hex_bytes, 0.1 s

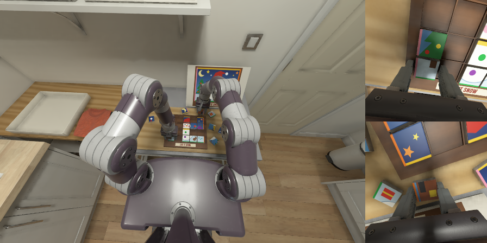R 139 743 534, 1 100 0, -98 1 21, 44. L -77 733 317, 0 100 0, 100 0 -6, 53. Base. Camera 774, 0 86 51, 100 0 0

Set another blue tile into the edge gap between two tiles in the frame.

80C7FD7BE8008008009D980E7FF7D58008008006F9800800800
